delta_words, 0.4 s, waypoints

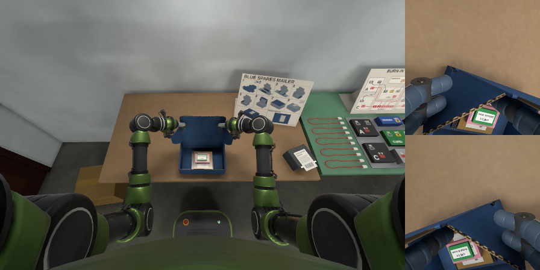R 122 736 438, -22 93 28, 91 30 -29, 44, tips 0 -27 145, 12 30 146, -12 37 147. L -129 736 442, 23 93 27, 92 -30 26, 40, tips 0 26 144, 12 -29 146, -12 -34 146. Base. Head 0 60. Camera 1770, 0 87 50, 100 0 0

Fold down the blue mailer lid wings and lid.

R left 37 up 1 near 17 cw 3 tipleft 3 close 7t500500500i500500500m500494499 L right 41 down 1 near 18 ccw 4 tipright 3 close 21t500490499i500509499m500515498 B500500500
